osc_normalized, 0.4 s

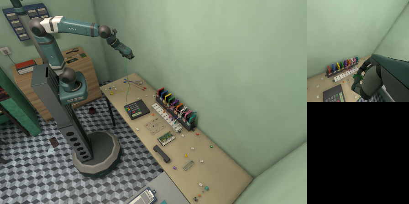R 487 -106 633, 15 30 -94, 71 -70 -11, 1, tips 17 37 107, 18 59 108, 6 45 63. Base. Camera 255 -1099 1249, 28 63 -73, 92 -39 1

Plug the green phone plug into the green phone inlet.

[-0.001, 0.005, 0.001, 0.000, 0.000, 0.000, 1.00, 0.000, 0.000, 0.000, 0.000, 0.000, 0.000, 0.000, 0.000, 0.000, 0.664, 0.035, 0.178]
